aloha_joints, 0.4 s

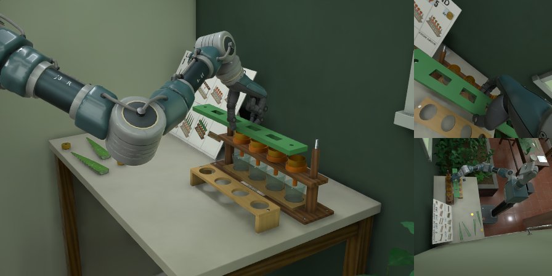R joints 54 40 -44 93 44 -78 29, 646 -185 206, -1 0 -100, 99 10 -1, 50, tips 15 13 124, 24 78 125, 7 78 125, -10 42 56, -22 41 51. Torso joints 768. Base. Camera 17 -1155 595, 44 82 -35, 88 -47 1
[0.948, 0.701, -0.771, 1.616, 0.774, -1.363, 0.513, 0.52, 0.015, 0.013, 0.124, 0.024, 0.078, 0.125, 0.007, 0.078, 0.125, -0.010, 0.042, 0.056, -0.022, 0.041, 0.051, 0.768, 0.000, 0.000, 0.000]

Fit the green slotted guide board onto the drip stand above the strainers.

[1.129, 0.524, -0.790, 1.275, 0.762, -1.337, 0.382, 0.37, 0.017, 0.040, 0.120, 0.023, 0.064, 0.123, 0.005, 0.064, 0.122, -0.010, 0.042, 0.056, -0.021, 0.041, 0.051, 0.768, 0.000, 0.000, 0.000]
